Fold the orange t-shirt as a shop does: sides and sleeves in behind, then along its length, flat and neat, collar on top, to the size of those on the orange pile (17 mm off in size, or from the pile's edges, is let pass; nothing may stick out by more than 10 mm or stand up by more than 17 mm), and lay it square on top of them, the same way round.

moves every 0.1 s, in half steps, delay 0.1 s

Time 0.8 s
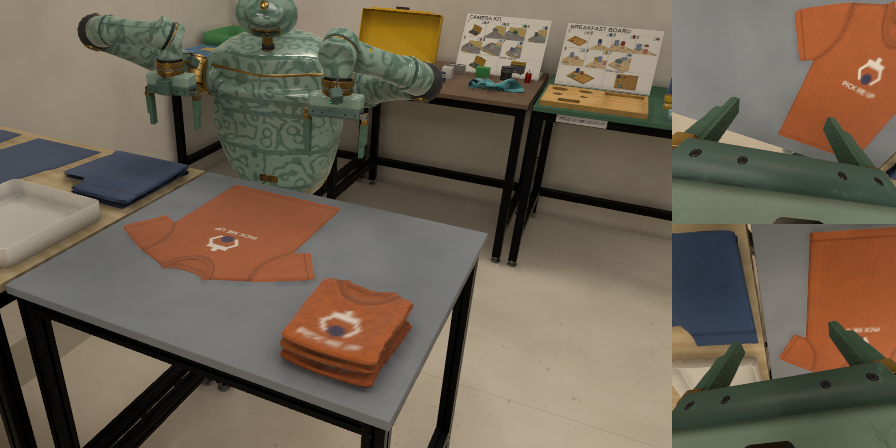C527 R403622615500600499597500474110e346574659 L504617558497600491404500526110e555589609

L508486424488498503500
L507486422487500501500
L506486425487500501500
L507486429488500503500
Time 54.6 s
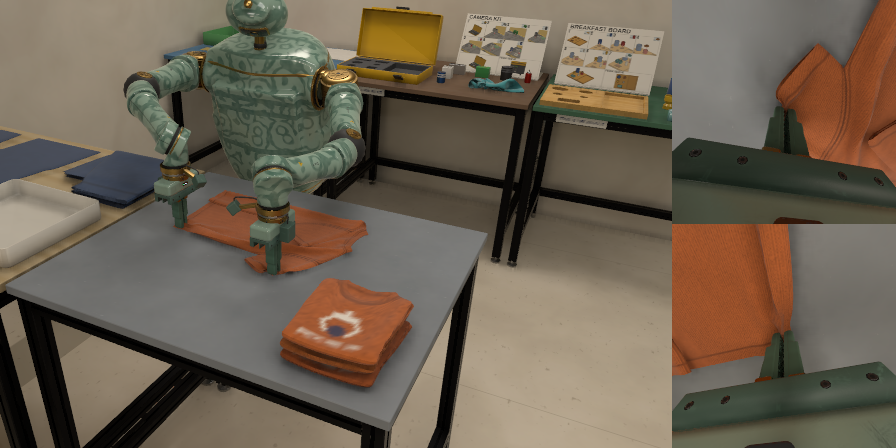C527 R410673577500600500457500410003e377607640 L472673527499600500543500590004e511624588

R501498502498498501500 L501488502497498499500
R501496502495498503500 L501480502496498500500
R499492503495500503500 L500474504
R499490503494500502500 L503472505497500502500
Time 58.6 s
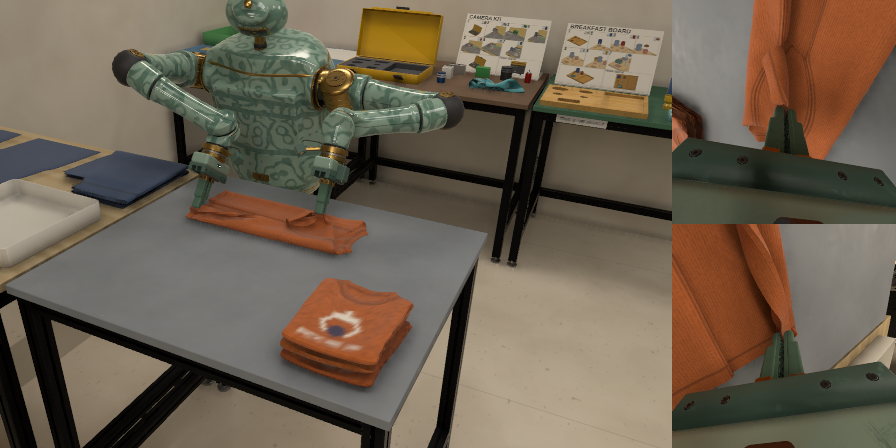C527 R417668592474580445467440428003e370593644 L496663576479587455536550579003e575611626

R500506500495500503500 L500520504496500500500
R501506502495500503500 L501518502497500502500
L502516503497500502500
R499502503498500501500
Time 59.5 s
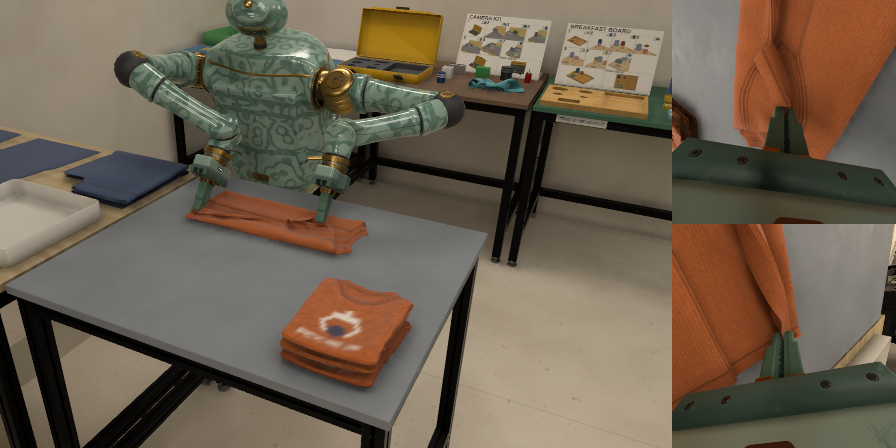C527 R417670592473577442468436430003e372594643 L496668577478585452535553577003e576610627

R500496500499500498507 L501498502500500500507
R500494500499500498517 L500496500500502500517
R501494502 L500492500
R501494502500500500508 L500492500502500499508
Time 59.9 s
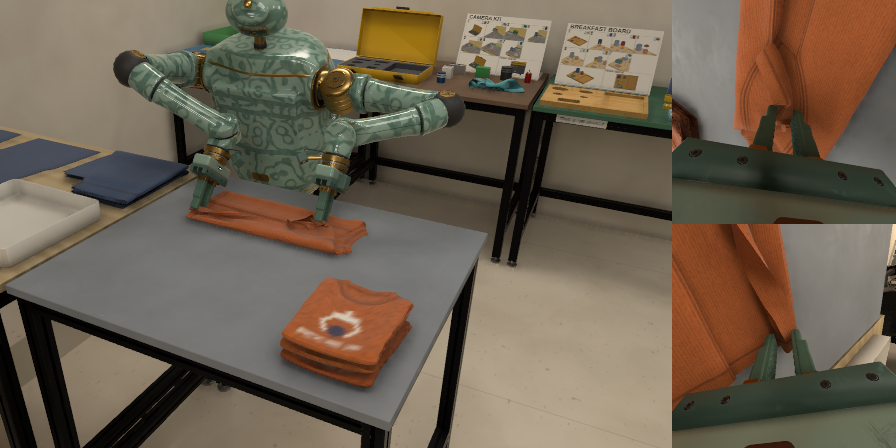C527 R417669592473577442468436430020e371593643 L496668577477585452536553577020e576610628

R501492502 L501492502
R499490503500500500503 L499492503502500499500
R502490506 L500490504503500498500
R503492508503500498500 L502490506503500498500
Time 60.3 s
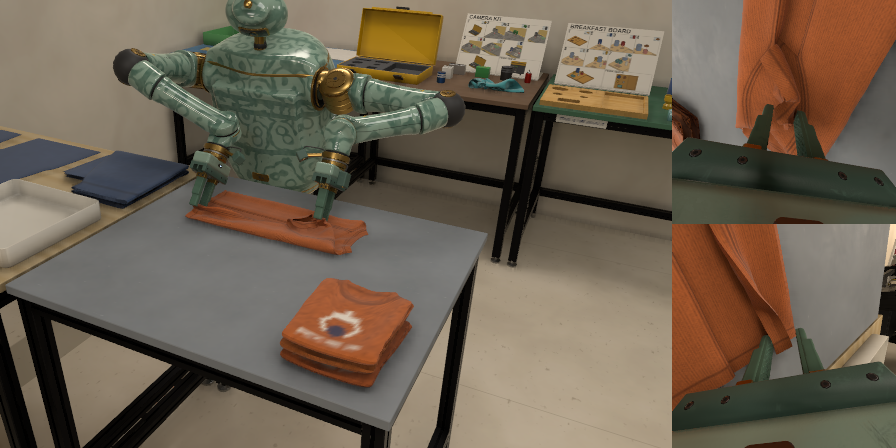C527 R418668592473577442468436430031e371592644 L496666577478586454536551578028e576610627

R505492511506500498500 L503490505503500498500
R506488513506500498500 L504488507505500497506
R508486516507500496500 L503484508508500497500
R507484519507500496500 L503482508508500497497
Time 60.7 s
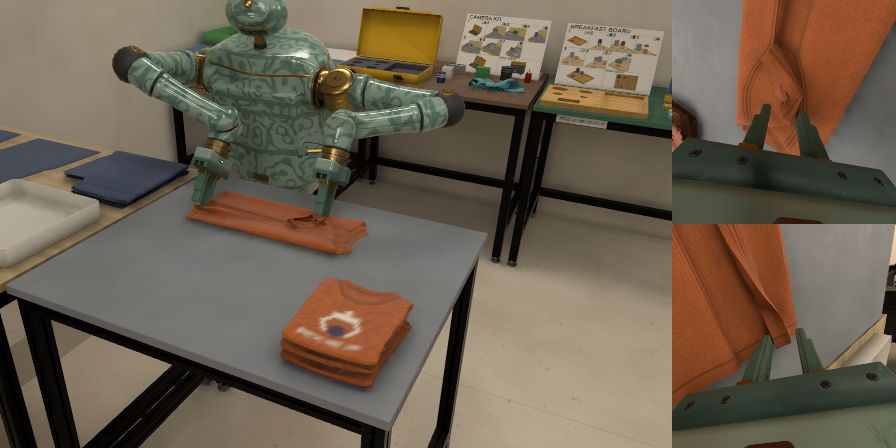C527 R419665595475579445467439428031e371591644 L497664579480588457537548580034e576610627

R509484521509500496500 L503482508507500496500
R510482522511500495500 L505480508508500495500
R511478524513500494500 L505478511511498495500
R511476528516502495500 L505474511513498494500
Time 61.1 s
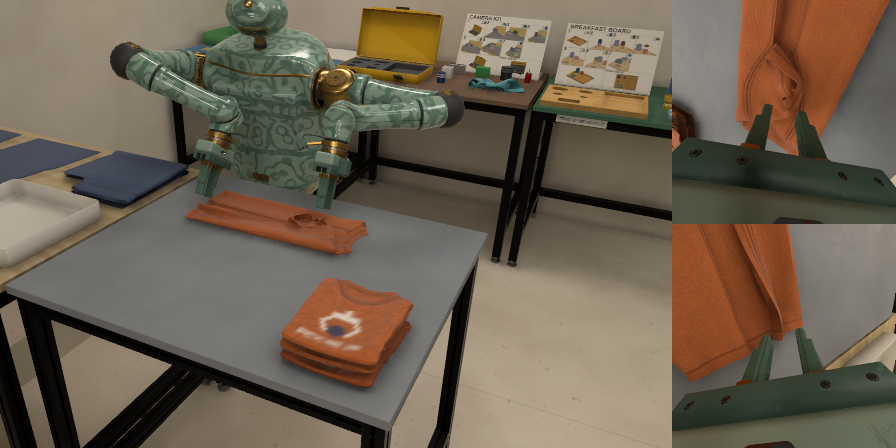C527 R421662599478584451465446424031e369589645 L498660580483591463538541583031e575610626

R512474530517502494500 L505472511515500493500
R514476529515500493500 L505474511513502494500
R509486518509500496500 L503484508508500497500
R503494508
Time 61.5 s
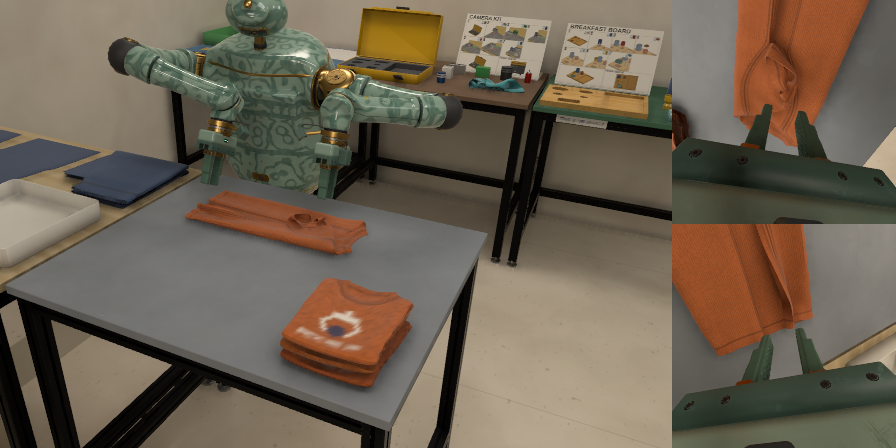C527 R424657605482590461462457418031e368586647 L498654583487595471540532586031e574610624

hold
hold
hold
R498500494501492502500 L498498494500506496500
R497500488503484505500 L496500486498510494500
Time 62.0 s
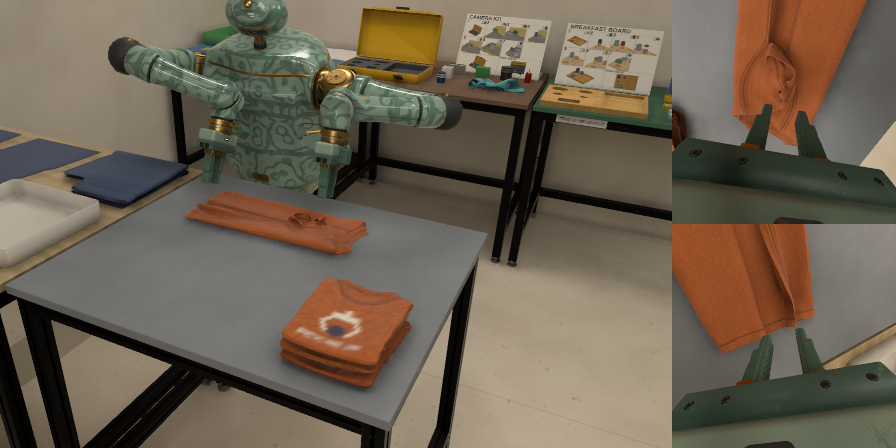C527 R424656606482590461462457418031e368586647 L499654583487595472540531586031e573611622

R495500484504480507500 L494500483497512492500
R497500485504478507500 L494500483497512492500
R497500485504480507500 L494500483497512492500
R496502483504478507500 L496500483497514492500
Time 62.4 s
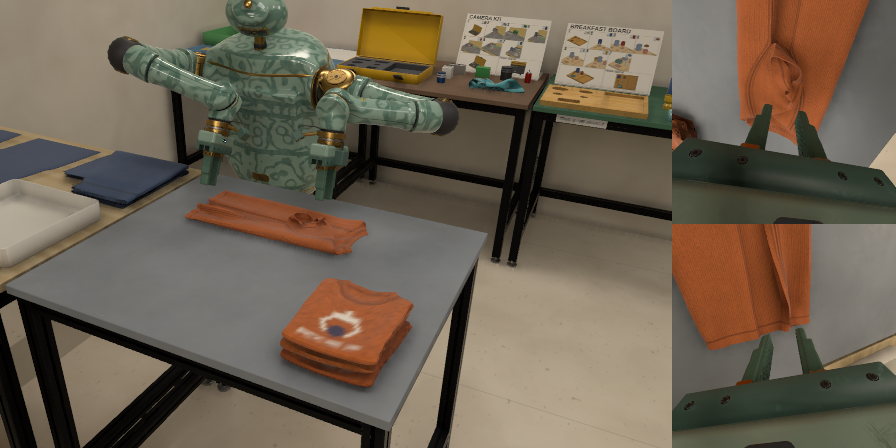C527 R423657602483591462476459412031e368586647 L497654579490595472549530582031e571613619

R496502483504478507500 L496502483497514492500
R497500485505478508500 L494502483497514492500
R496502486505476508500 L495502482497514492500
R496502486505476508500 L495502482496514491500
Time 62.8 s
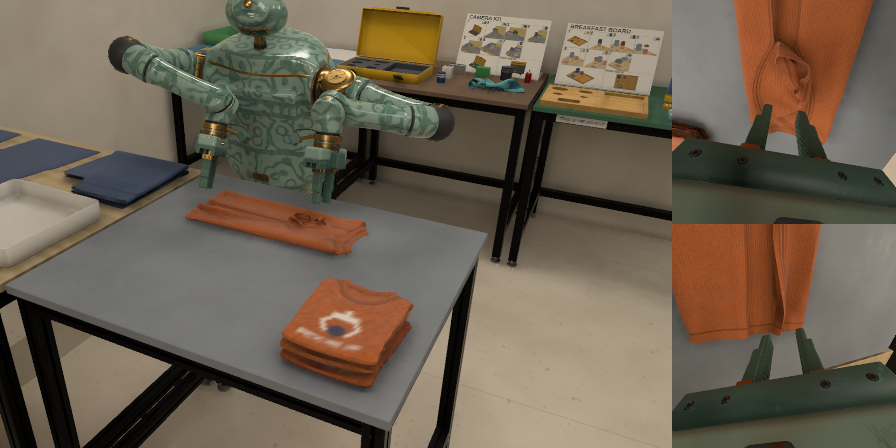C527 R422657599484591463493461408031e368585647 L496655575492595471559528576031e568616615

R496502486505476508500 L495504484496516491500
R497504485504474509500 L495504484496516491500
R497504485504474509500 L496504483496516491500
R497504485505474508500 L495504484496516491500
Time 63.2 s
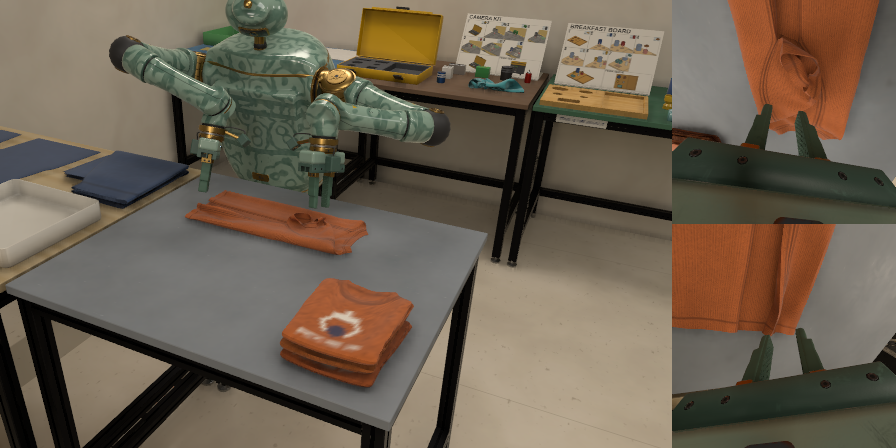C527 R421658595485592463517466407031e369585647 L495656571496595469571524566031e564619611

R497504485505472508500 L496504486496516491500
R496504486507472510500 L496504486496518491500
R496504486507472510500 L496506486496518491500
R497506488505472508500 L497506488496516491500
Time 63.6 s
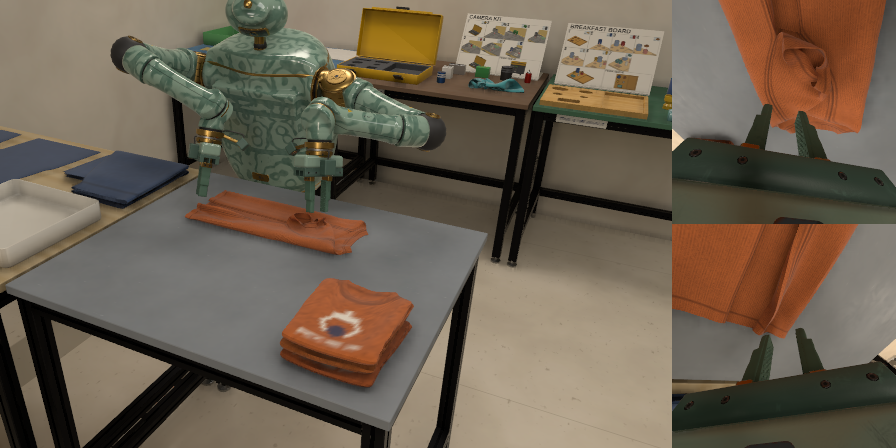C527 R420659592486592465536472411031e370585646 L494657567498595468579521557031e562620610

R498506489505472508500 L496506491496516491500
R498506489507472510500 L496506491495518489500
R498508489507472510500 L496508491495518489500
R496512491505472511500 L496512491496518491500
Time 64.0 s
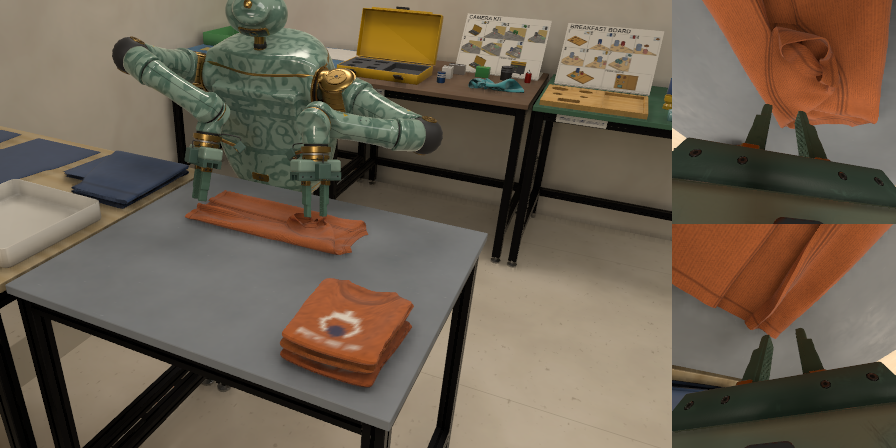C527 R420661589486593466556479420031e371586646 L493659565501594465588516545031e559622608

R496514491505472511500 L497514492498518489500
R499516491505470508500 L496516493498518489500
R497518492505470508500 L496518493496518491500
R497518492507472510500 L497518492496518491500
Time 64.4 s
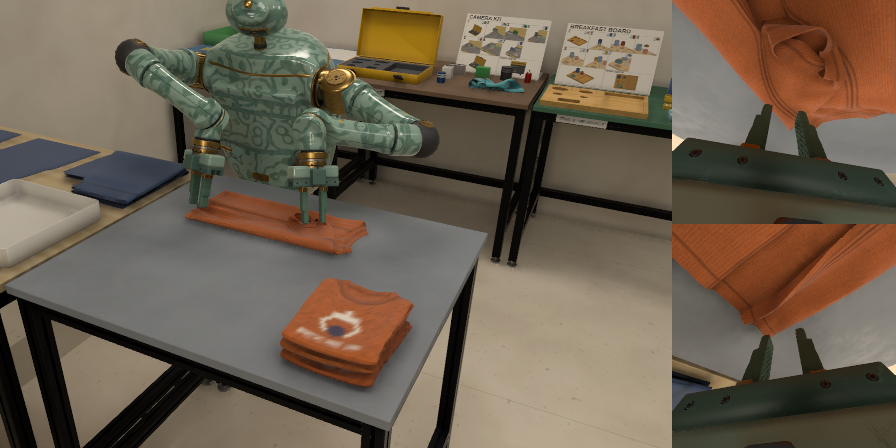C527 R419664586486594467574488434031e373587645 L492662563504593463594509532031e558624607

R498516494507472510500 L500518496495518489500e497504499
R500512496507472510500 L499516498495516489500
R500508500505478508500 L498510501497514492500
R501506502503484505500 L498506504500510496500
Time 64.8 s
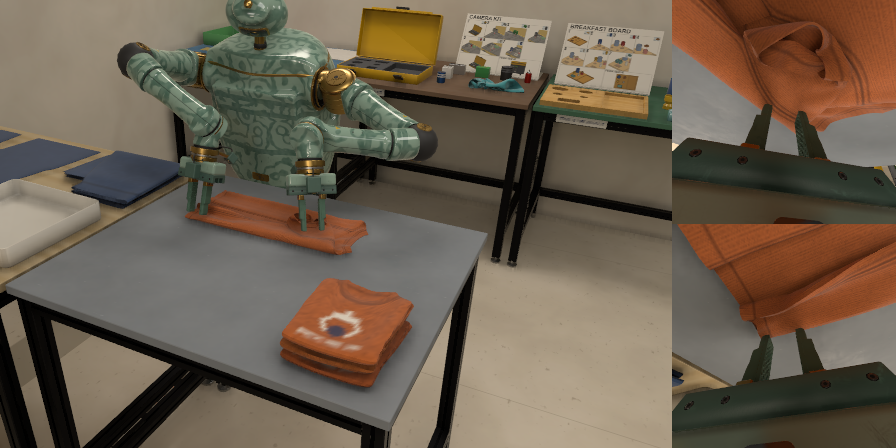C527 R419668585486594469589498453031e375589643 L492667561506591459598501517031e557626607

R502504506 L499504510499504498500
R504502509 L498504518
R505500511 L496504524
R505500511 L497504525
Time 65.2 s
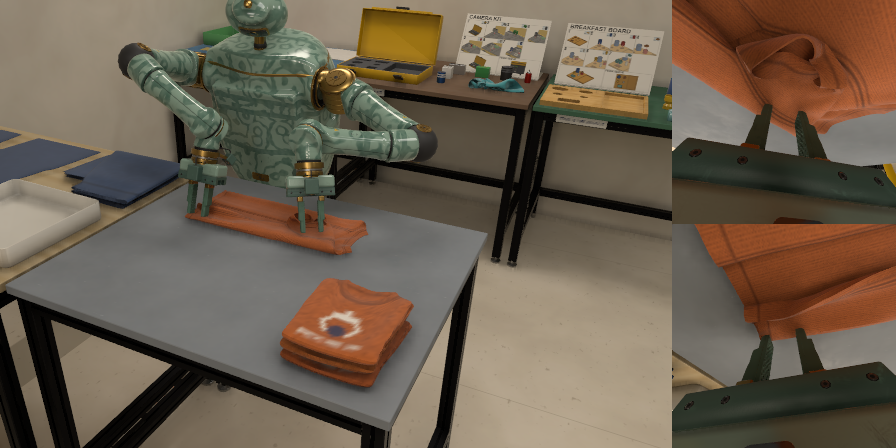C527 R419669586486594470591500458031e375589643 L491668563506591458599500514031e557627607

R505500511 L498502523
R505500511 L497500521
R505500511 L497500521
R505502511 L496500524
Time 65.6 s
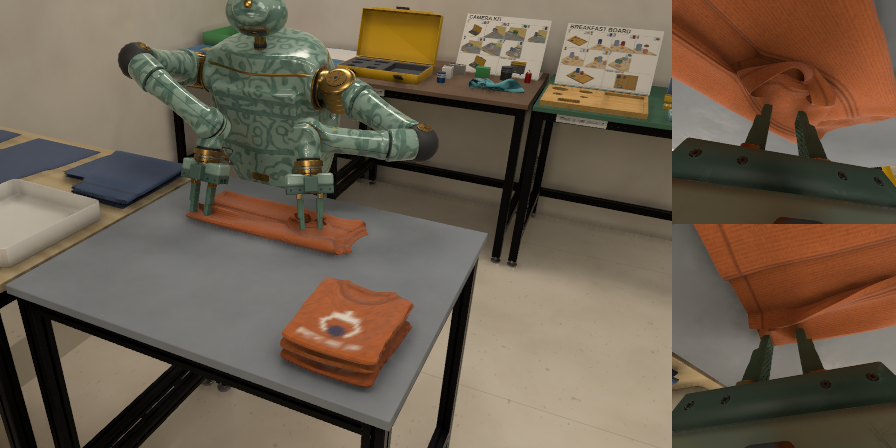C527 R420670588486594470591500458031e375588644 L491668569506591458599500514031e558626607

R505500511 L496500524
R505500511 L498500523
R503500512 L497500521
R504500514 L495500522
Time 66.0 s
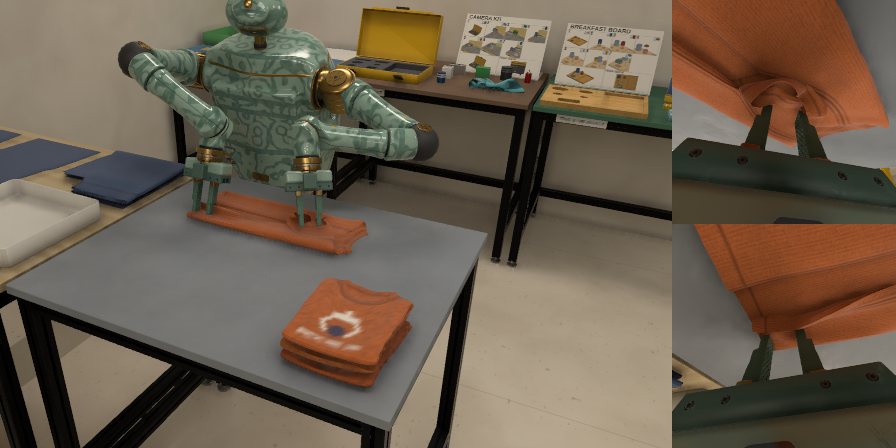C527 R421670590486594470591500458031e375588644 L490669573506591458599500515031e558626608

R505500511 L497500521
R505500511 L498500523
R506500513 L498500523
R505498511 L497500521
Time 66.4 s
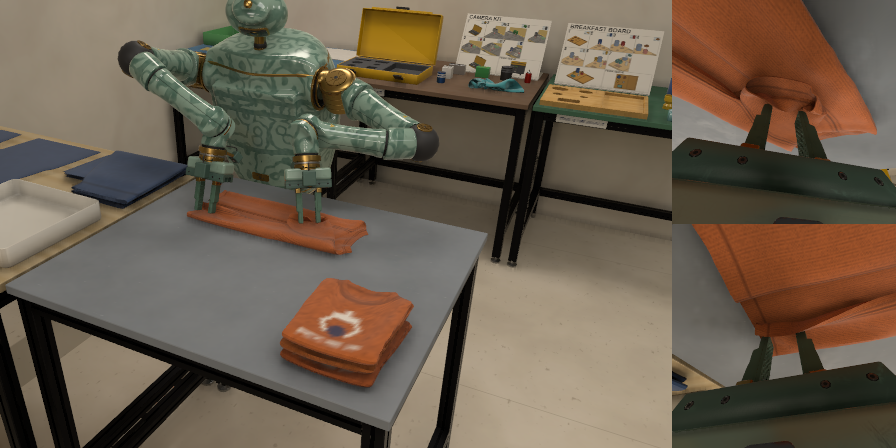C527 R422670593486594470591500458031e375587644 L489669578506591458599500514031e558626608

R505498511 L497500521
R505500511 L496500519
L498498511
L500498504
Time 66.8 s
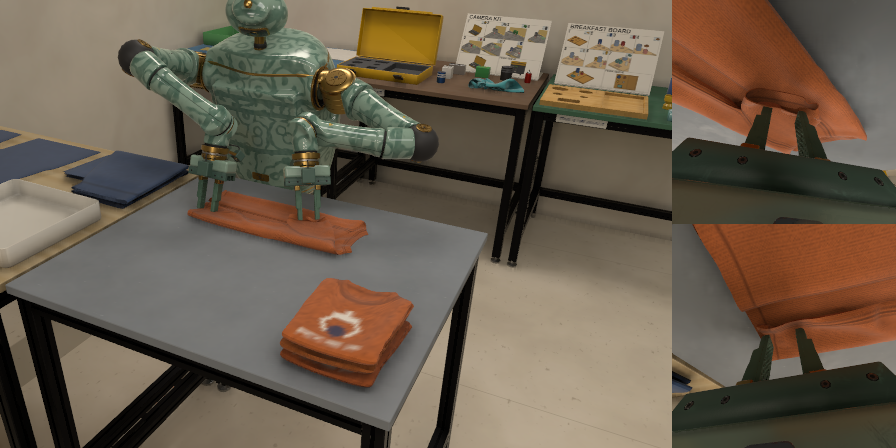C527 R423670595486594470591500458031e375587644 L489669582506591458599500514031e558626607

hold
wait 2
R500492500498500501500
R500486500 L499500503
R500488500498498501500 L500500504498502501500
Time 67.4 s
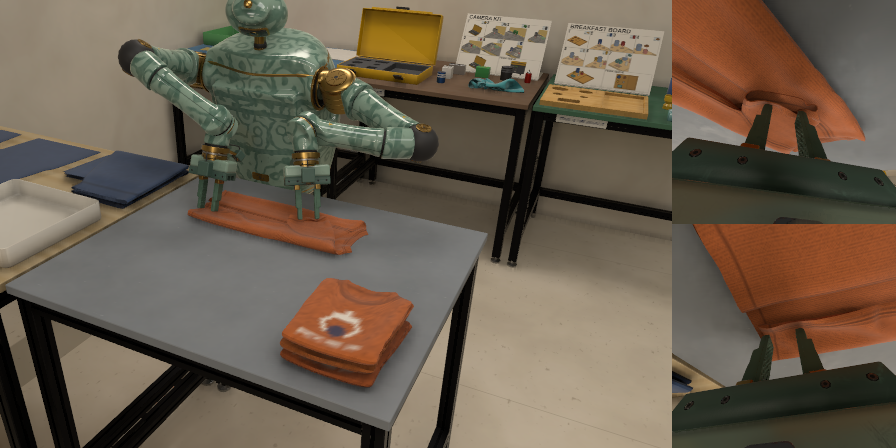C527 R423670595486594469591500458031e375586644 L489669582506591458599500514031e558626607

R501492502
R503496508 L501498502500500500500
R504498514
R506498517 L499500503
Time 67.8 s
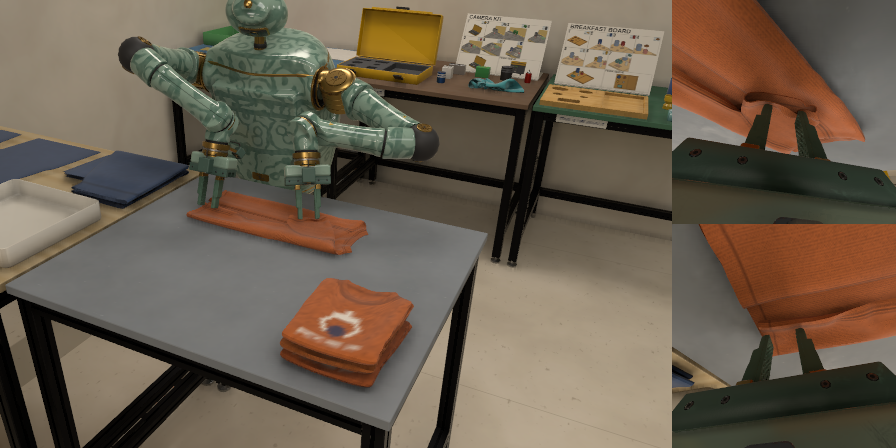C527 R424668595485594468591500459031e375585645 L489669583506590458599500514031e558626608

R507498515
R505502508
R502504503 L500502500
R499506503 L500504500
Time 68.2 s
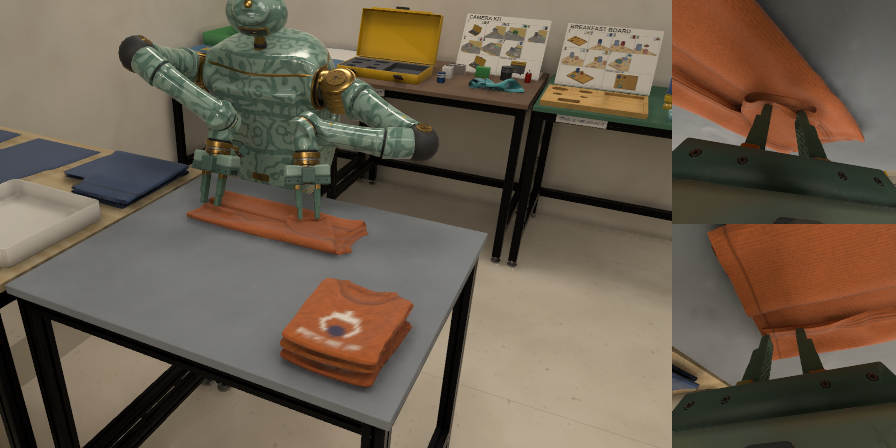C527 R425668598485594468591500459031e376584645 L489669583506590458599500514031e558626608

R499506503 L499504503
R501508502 L499504503
R500510500 L500504500
R500508500
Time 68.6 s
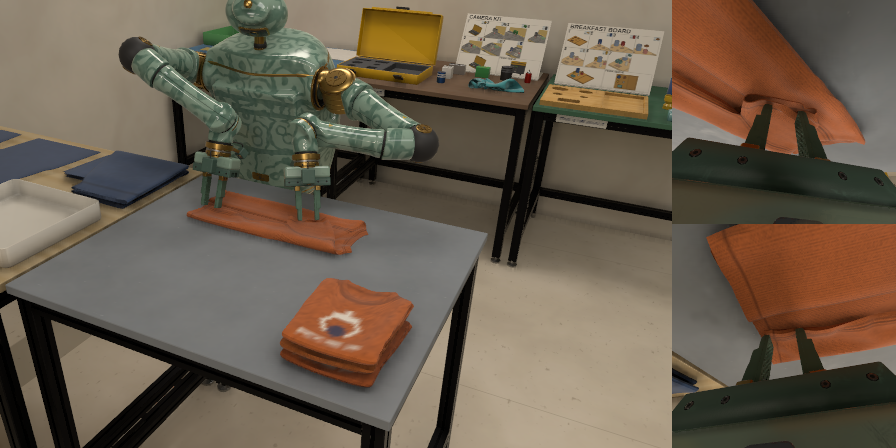C527 R425670599485594469591500459031e376585644 L489670583506590458599500514031e558627608

hold
hold
hold
L501500502
L501502502
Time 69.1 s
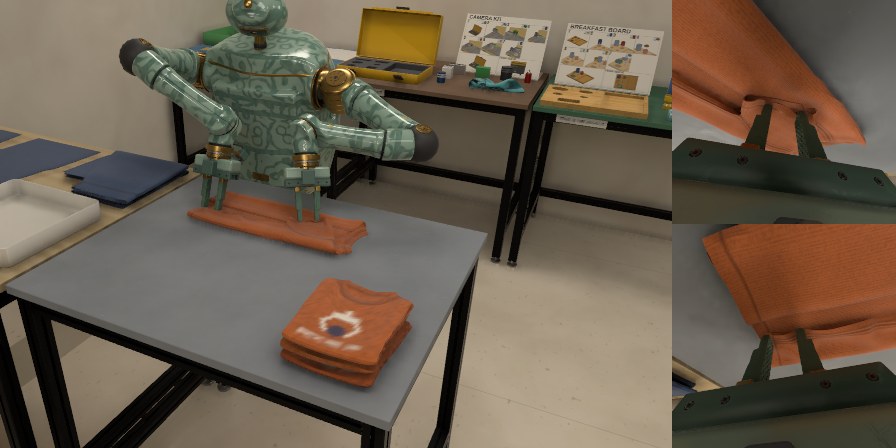C527 R425671598485594468591500459031e376586644 L489671583506591458599500514031e558627608

R500500500
R500502500 L500502500
L500502500
hold
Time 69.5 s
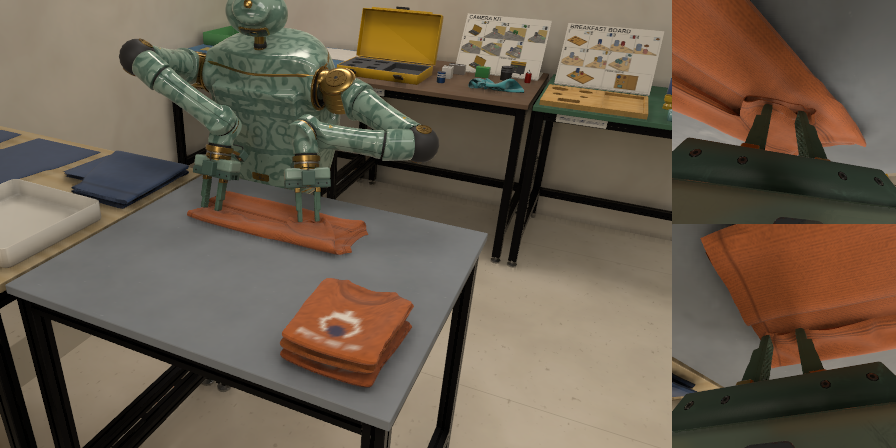C527 R425671598485594468591500459031e376586644 L489671583506591458599500514031e558627608

hold
L500502500
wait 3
R501492502502502499500 L501492502
R501484502 L501484502
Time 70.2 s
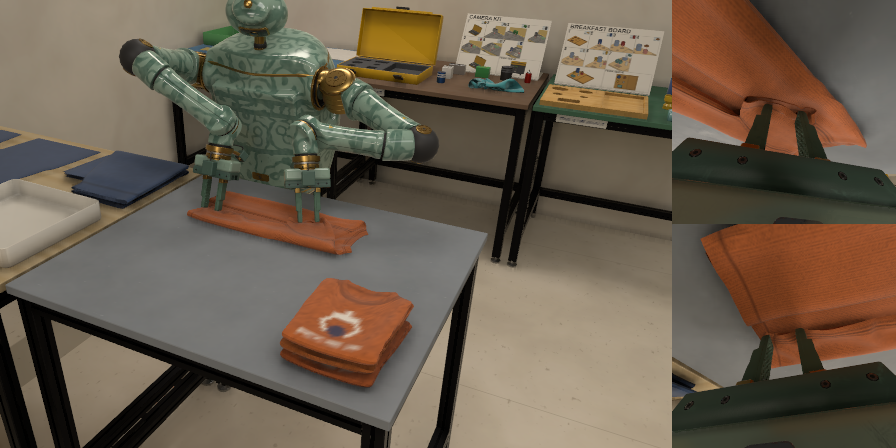C527 R425671598485594468591500459031e376586644 L489671583506591458599500514031e558627608

R500478500 L500480500
R499478503 L500476500
R499478503 L500476500
R501476502 L501476497502500499500
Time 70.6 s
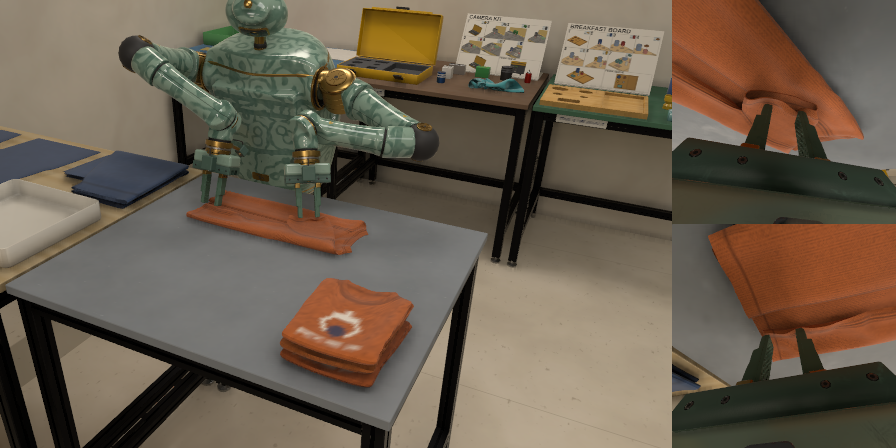C527 R425667599486594469591500458031e375584645 L489667583506590458599500514031e558625607

R502478503503500498500 L501480494506506498500
R504480507508500497500 L503484493511512498500
R508482509511500495500 L509486487515520497500
R512482511515500493500 L515486479519524497500
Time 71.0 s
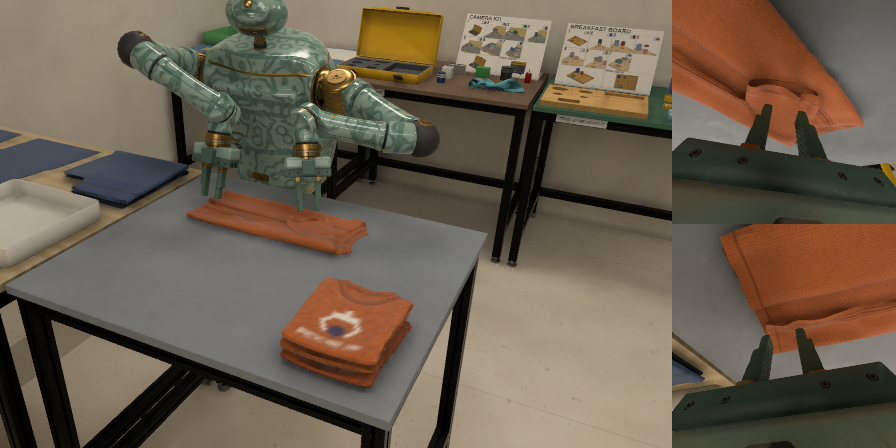C527 R426663599487595472591500458031e375581646 L489663582505592462600498509031e558623607

R516482518515500493500 L520488468519526497500
R520484523515500493500 L523488461519526497500
R525484527516500495500 L528490458521526499500
R527488528516500495503 L529490453519526500503
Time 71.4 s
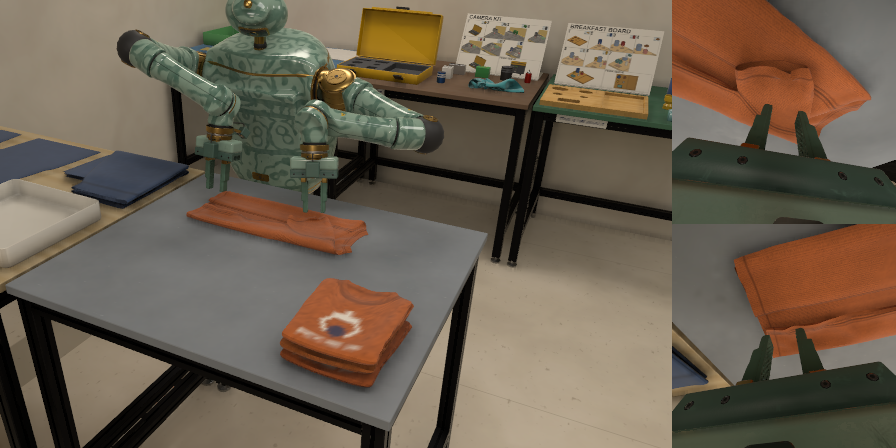C527 R429659603492598482591500458031e374581646 L493661575501597476599496489031e561621609

R530490528513500494500 L531492449518524498500
R528492529513500494496 L533494448517522496495
R528492529511500495500 L530496450514520496500
R527494528511500495500 L529496453512518497500
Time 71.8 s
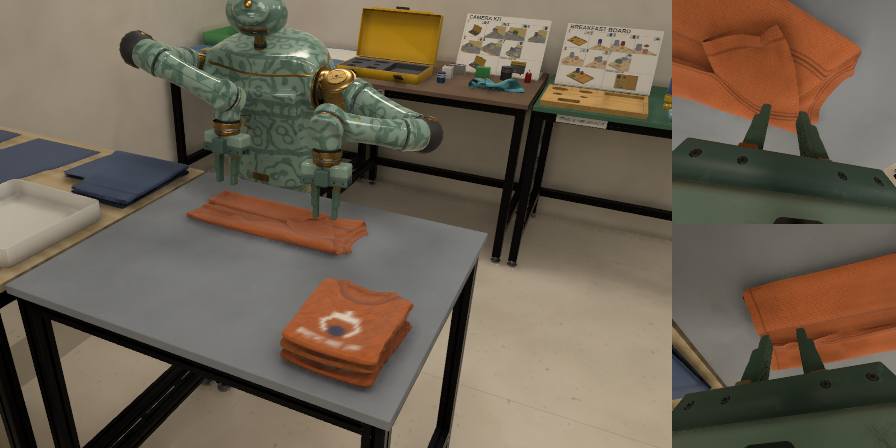C527 R435657609496600493591500458030e376581645 L500659564499600490596498471032e560621608

R523498525509500496500 L528498458511516498500
R521498522507500496500 L522498464509512499500
R511498514 L513498480504506500500
R503498505502500499503
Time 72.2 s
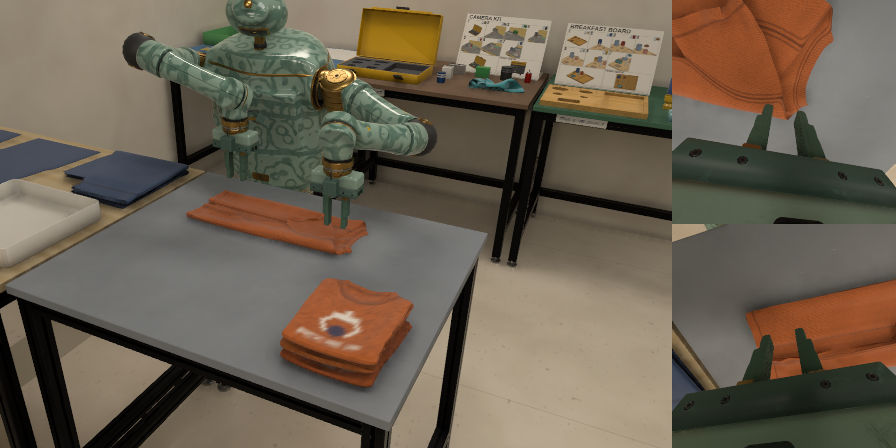C527 R441656614500600500591500458030e378582645 L506659554500600500591500459029e555622604

L500498500
R501500502500500500496 L500500500499500498500
hold
hold
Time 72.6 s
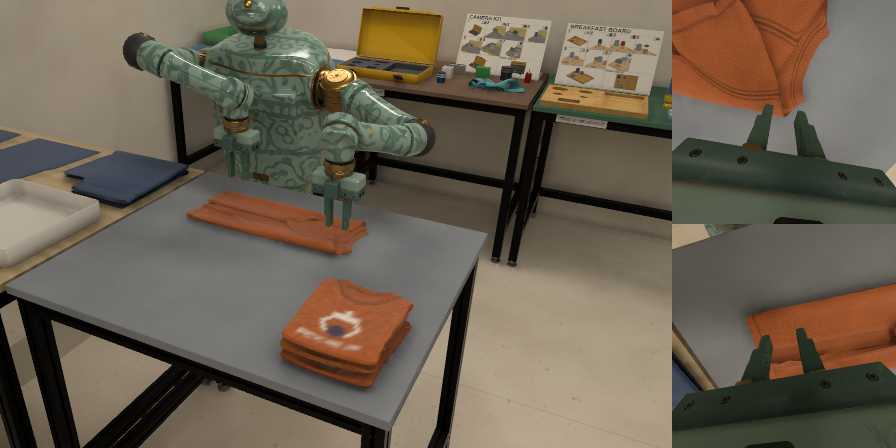C527 R441656615500600500591500458029e378583644 L506659553500600500591500458029e555622604

hold
L499498503
B500501500
L497498502 B500502500
L495498503 B500503500
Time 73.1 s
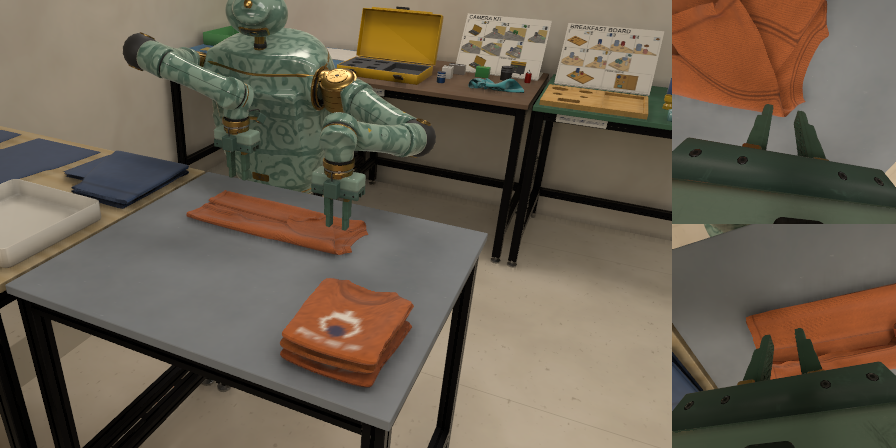C527 R442656615500600500591500458029e379583644 L506659553500600500591500458029e555622604

L492498505 B500504500
L489498505 B500505500
L489500505 B500506500
L487500506 B500507500
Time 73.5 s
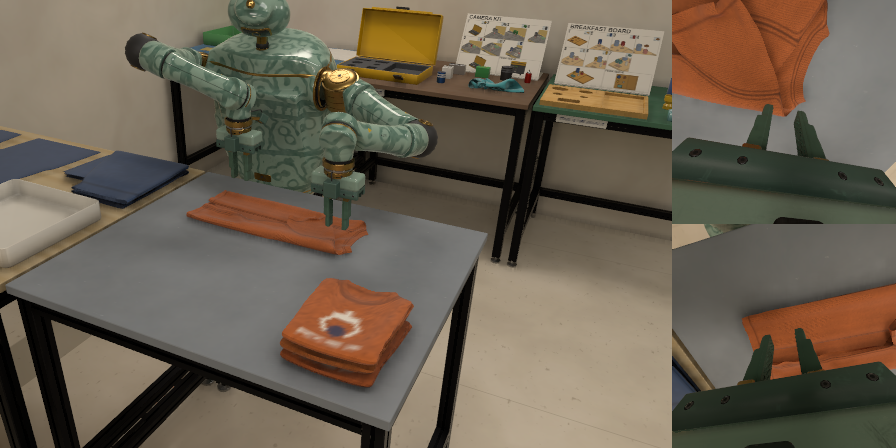C527 R443656614500600500591500458029e380583644 L506659553500600500591500458029e556622603

L485500507 B500508500
L484498508 B500509500
L482498509 B499510500
L480498510 B499511500
